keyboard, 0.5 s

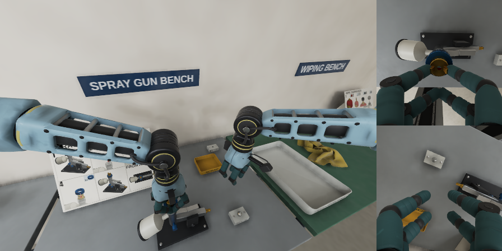R 159 396 291, 0 100 0, -76 0 -65, 24, tips 19 -20 131, 19 20 131, -19 20 131, -19 -20 131. L -51 410 199, 0 100 0, 95 0 32, 18, tips 19 17 130, 19 -18 131, -19 -5 125, -19 5 125. Base. Camera 634, 0 54 84, 100 0 0

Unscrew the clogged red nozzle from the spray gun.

R> a38 r2 s10 e1 x1 L> a54 r30 w15 x15
